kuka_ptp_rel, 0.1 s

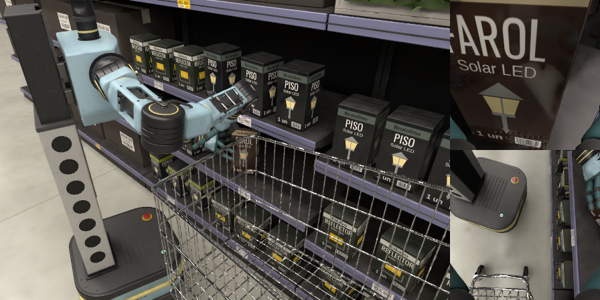R joints 16 86 -24 119 122 -78 6, 333 -246 369, -21 60 -77, 95 32 0, 112, tips 19 -94 113, 19 94 113, -19 94 113, -19 -94 113. L joints 20 14 -60 59 63 22 59, 555 2 129, 84 -50 -19, -51 -86 0, 112, tips 19 88 118, 19 -83 120, -19 -87 118, -19 87 118. Torso joints 555. Camera -68 -1155 906, 38 77 -52, 89 -46 -3

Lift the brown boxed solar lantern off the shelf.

R: PTP_REL {A1 -0.02, A2 0.06, A3 0.00, A4 0.03, A5 0.03, A6 0.05, A7 -0.02}
L: PTP_REL {A1 0.13, A2 -0.13, A3 -0.10, A4 -0.26, A5 -0.07, A6 0.07, A7 0.16}
L: SET_index({index_x 0.0, index_y -1.0, index_z -0.4})
